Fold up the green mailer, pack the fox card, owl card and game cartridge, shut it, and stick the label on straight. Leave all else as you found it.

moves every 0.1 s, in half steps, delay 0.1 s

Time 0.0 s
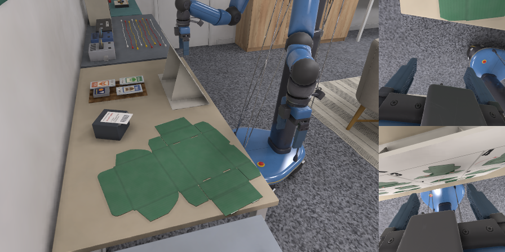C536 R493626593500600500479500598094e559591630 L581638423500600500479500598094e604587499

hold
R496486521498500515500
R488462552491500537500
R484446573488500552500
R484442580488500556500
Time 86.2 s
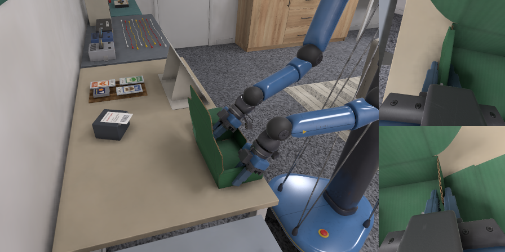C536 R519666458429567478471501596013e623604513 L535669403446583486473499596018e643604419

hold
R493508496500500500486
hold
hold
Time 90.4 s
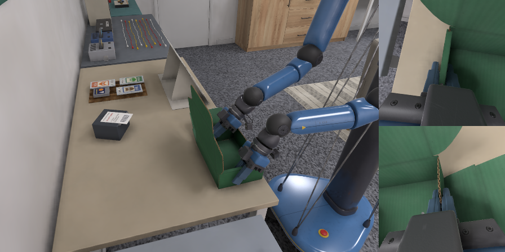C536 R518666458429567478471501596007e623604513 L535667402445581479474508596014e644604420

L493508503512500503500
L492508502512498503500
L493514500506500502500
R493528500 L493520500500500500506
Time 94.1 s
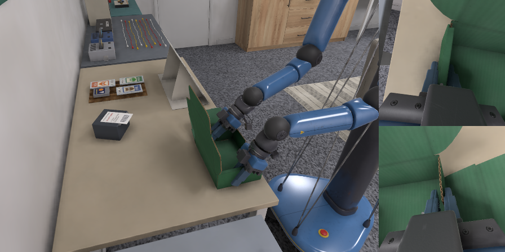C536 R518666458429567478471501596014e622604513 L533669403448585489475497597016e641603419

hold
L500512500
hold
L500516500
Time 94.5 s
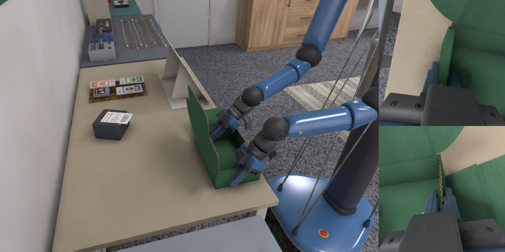C536 R517666457430568478471501596014e622604513 L533669403448584489475498597016e641603419

L500518500498500503492
L500520500499500502492
L500520500499500502492
hold
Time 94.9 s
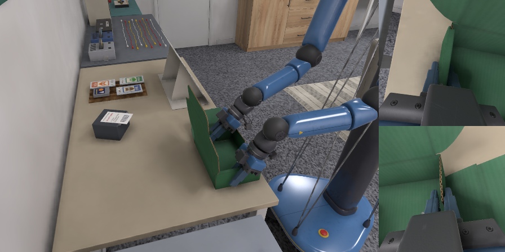C536 R518666457430567478471501596014e622604513 L533669403448584489475498597016e640603419

hold
hold
hold
hold
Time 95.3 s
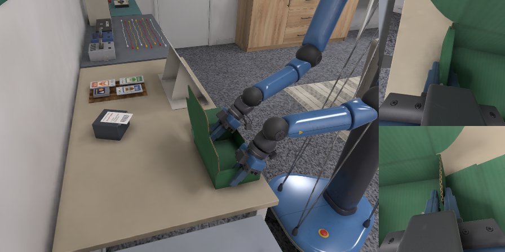C536 R518666457430567478471501596014e622604513 L533669403448584488475498597014e640603419

hold
hold
R496502502 L502514501494500501500
R496498507 L500510500493500500500
R496498507 L500512500499500502500
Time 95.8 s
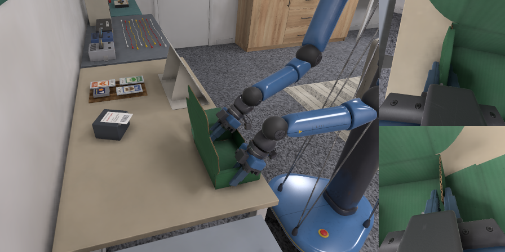C536 R517666458430568478471501596014e622604513 L533669403448584487475500597013e640603419

L500514500505500503506
L502522501
L502530501
L503538502
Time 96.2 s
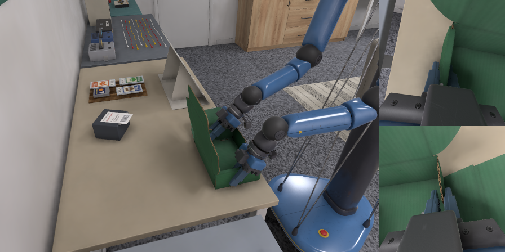C536 R517665459429567478471501596014e623604514 L533669403448584487474499597013e640603419

L506546502
L507554500
L507560500
L507560500
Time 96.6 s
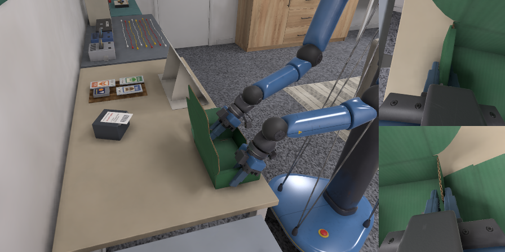C536 R518665459429567477471501596014e623604514 L533670403449585487474499597014e639602419

L507558500501502506500
hold
hold
hold
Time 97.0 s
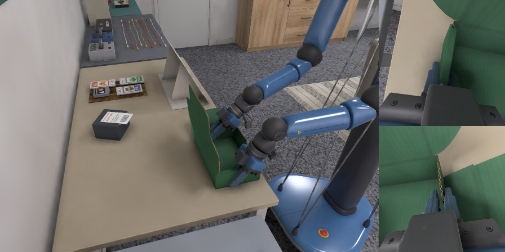C536 R518665459429567477471501596014e623604514 L533670403450586488474499597014e639602419

hold
hold
hold
R496504495
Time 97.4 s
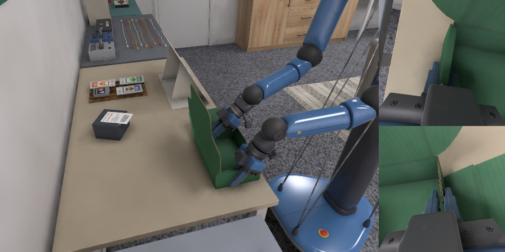C536 R518665459429567477471501596014e623604514 L533670403450586488474499597014e638602418

hold
hold
hold
R504476500 L503542499499502509490
R516446505 L501532498
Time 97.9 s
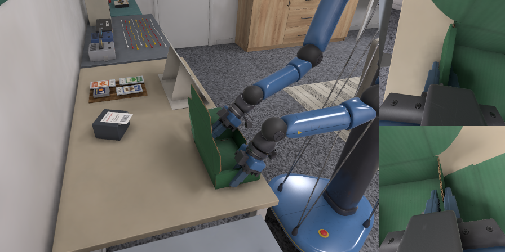C536 R518664459429567477471501596014e623604514 L533670403450586488474499597013e639602418

R523436508 L501530498
R520438513500500496486
R505452534495498475500
R486468555486494455500
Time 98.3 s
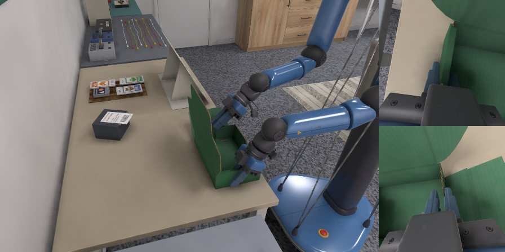C536 R523651461430568477471502596014e630606518 L533670403450586488475499597013e639603419

R468482572483492449500 L503532499501500506500
R458492585484492447500 L503532499501500503500
R452498590485492450500 L503534499
R450502589485494453500 L503534499501500503500
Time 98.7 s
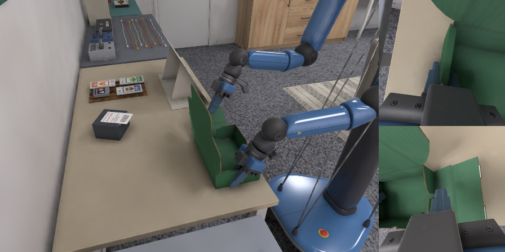C536 R519645477459584465470523593000e619604519 L533670403451586489475498597013e639603419

R456518581489496457500
R461536565491496466500
R477554535496498481500
R489568510500500493500
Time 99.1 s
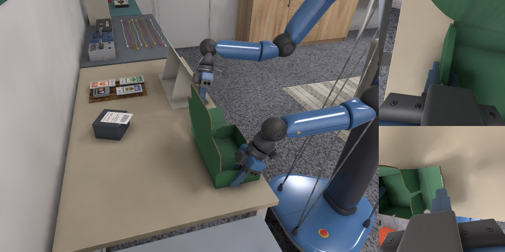C536 R510649494488588455476542588000e596594525 L533670403451586489475498597013e639602418

R498572492
R499558483
R501520477501502506500
R503482473500506512500
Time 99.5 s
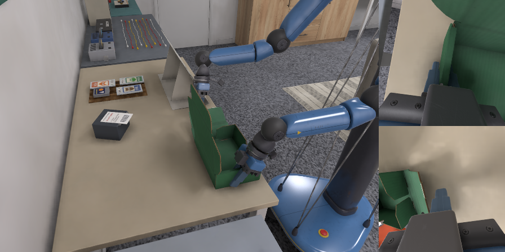C536 R510662495491589454478543588000e592592525 L533670403451586489475498597013e639602418

R507462464498508518500
R509452453498510522500
R509452444501510524500
R511458438504510527500
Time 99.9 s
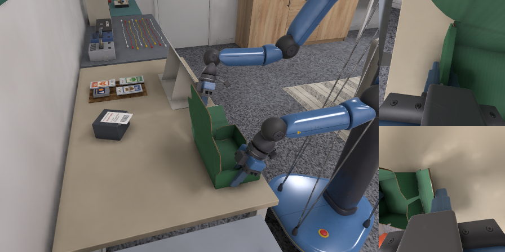C536 R512654488477586454477541588000e604598523 L533670403451586488475499597013e639602418

R513466432506510528500
R515476429509508527500
R517486425513508525500
R518498424514506523540
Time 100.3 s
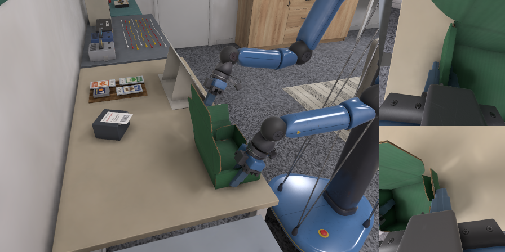C536 R515644475456581461476531592000e616603519 L533670403451587488475499597013e638602418

R514510440516502515540
R509520460519500507540
R508526469519498503540
R506534475520498498540
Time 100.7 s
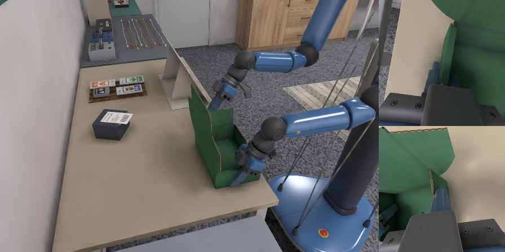C536 R517640463444578472476517596000e620604515 L533670403451587488475499597013e638602419

R500528478519498500540
R498530480517498504540
R498538485512500503529
R496544491507500500500
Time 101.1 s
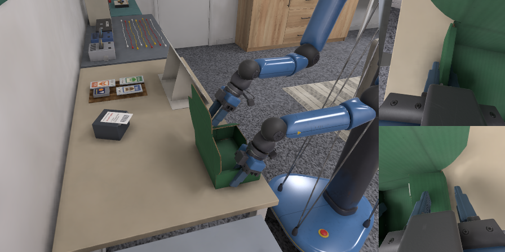C536 R519646459443580483475503597055e619603511 L533670403451587489475498597013e639602418

R495544492
R496542495503500499488
R496542495504500500500
R495542497507500500500
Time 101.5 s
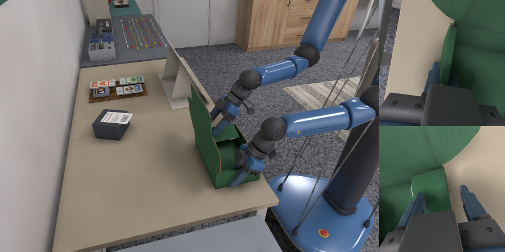C536 R519655458442580486476500597070e619603510 L533670403451587488475499597013e639602419

R494540501509500501500
R494542506511500502500
R493542507511500502500
R492538509509500501500
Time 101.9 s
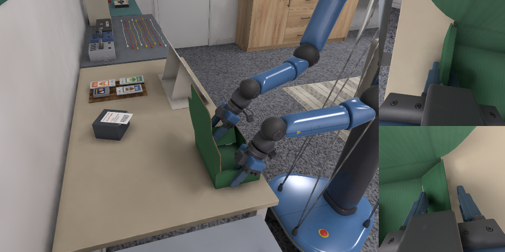C536 R519663458441580490476494597058e617602509 L533670403451587488475499597013e638602419

R494524506507500500500
R494510501503500499460
R496504500501500498460
R494504501501500498460
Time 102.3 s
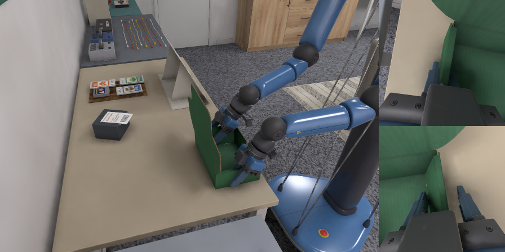C536 R519667459440580493476490596058e616601508 L533670403451587488475499597013e639602419

R494504501501500498460
R492504505503500499460
R492506509504500500490 L504532498500500504500
R492510505504502500490
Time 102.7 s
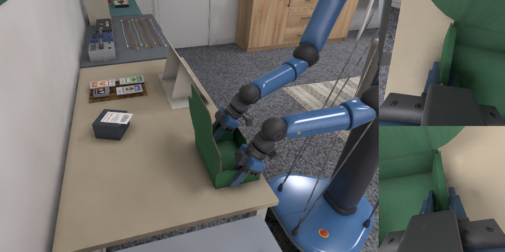C536 R519667459441580491475492596023e617602508 L533670403451587489475498597013e638602418

R496508500506502502491
R495504497508500503493
R495504497508500503493
R495506497506502502493
